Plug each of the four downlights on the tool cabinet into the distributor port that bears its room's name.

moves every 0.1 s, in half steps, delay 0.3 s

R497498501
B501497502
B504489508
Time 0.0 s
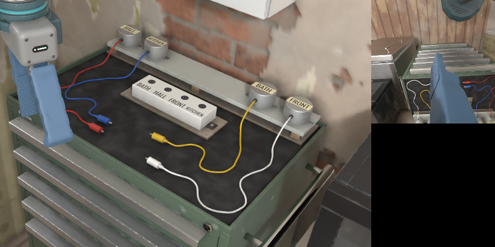C537 R456610395499600500445500583090e371504397

B509478517
B514466525
B519457532
B522449538
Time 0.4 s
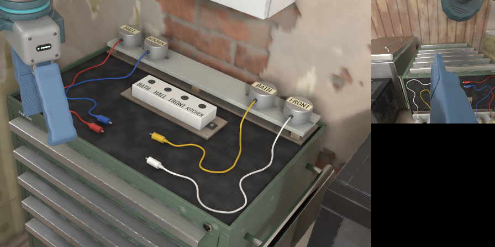C537 R458609396500600500444500583090e372504396

B524443542
B526439545
B527438546
B527439546
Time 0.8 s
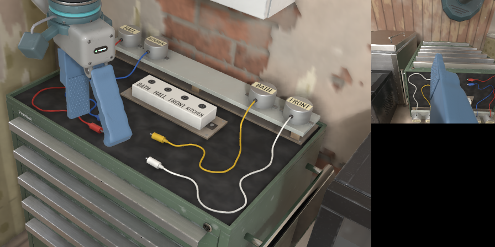C537 R475610397499600500436500577090e388504389

B526442544
R493496501 B523447540
B519454534
B516463527
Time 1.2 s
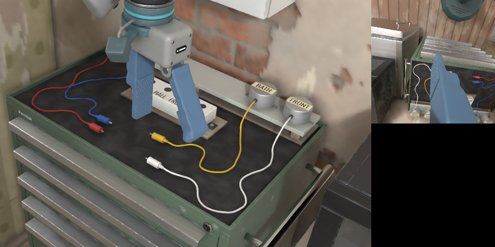C537 R498610400499600500426500567090e412504381

B512473520
B507484512
hold
hold
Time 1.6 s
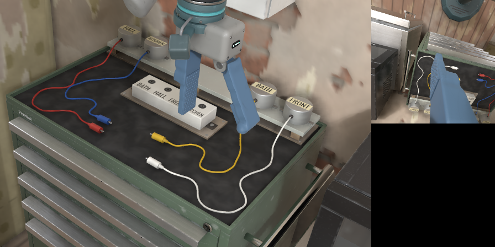C537 R513610404499600500420500560090e430504377

hold
hold
hold
hold
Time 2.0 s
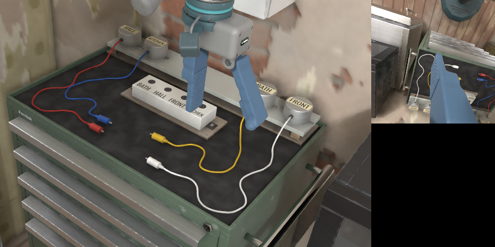C537 R514609406500600500419500559090e434504377

hold
hold
E505504
E524517
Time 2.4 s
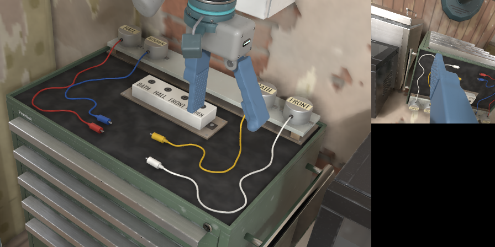C537 R515610406499600500419500559090e434504377

E555540
R497498500 E590565
E619586
E636597
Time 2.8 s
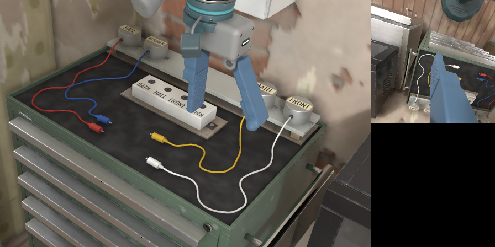C537 R515610406499600500419500559090e434504377

E638598
E624588
E596569
E559542
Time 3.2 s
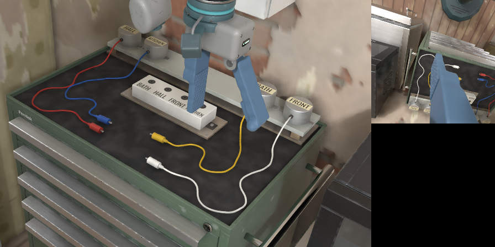C537 R515610406499600500419500559090e434504377

hold
hold
hold
hold
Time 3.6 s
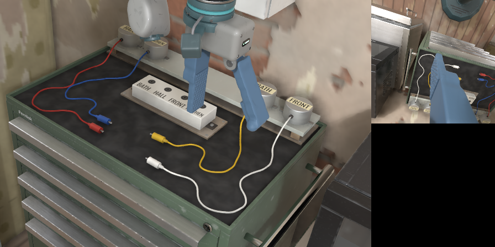C537 R515610406499600500419500559090e434504377

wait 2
R495504504500502500497
R494512509498504501488
R491530522495510504500
R490548533494516505474
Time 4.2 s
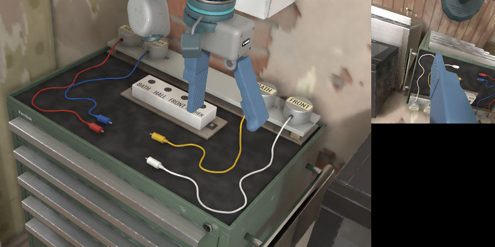C537 R515610406499600500419500559090e434504377

R485566545492522506500
R483576551492524507486
R481582556493526510500
R481582557492530511489
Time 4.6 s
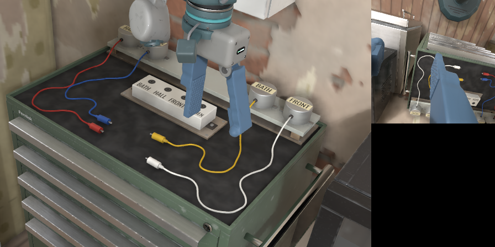C537 R514618411496600496425500566064e441507382

R481582558490534515500
R479580560488536519493
R478576557489540524500
R478570557488544528496
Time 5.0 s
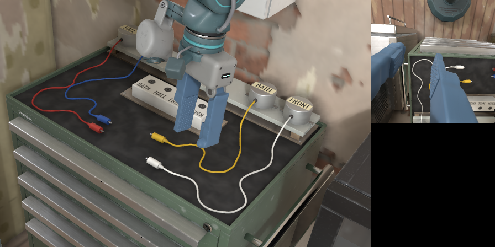C537 R511634421489599491438500578039e451512391

R479562552489546532500
R479554550493546536500
R480546546495546538500
R481540545498548538500
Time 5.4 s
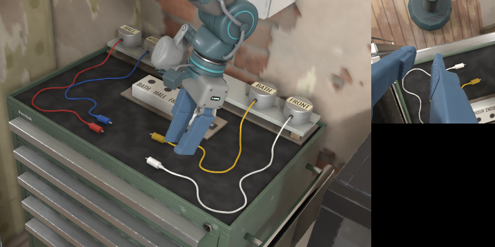C537 R507650434469594488463500593028e466526404

R483536544502546538500
R483534544505546538500
R485534545508546540500
R486532544512546539500
